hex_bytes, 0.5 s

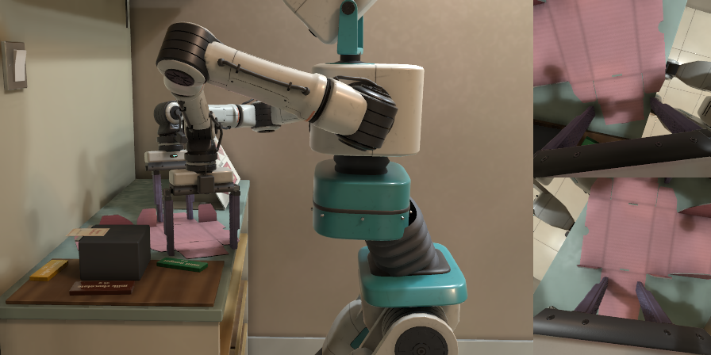R -228 396 1509, 6 99 -16, -93 0 -36, 65. L -134 399 1268, 1 100 -3, 93 0 36, 128. Base. Camera 412, 0 19 98, 100 -1 0

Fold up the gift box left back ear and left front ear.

80080080080080080080B8C280281C800800800000800800800
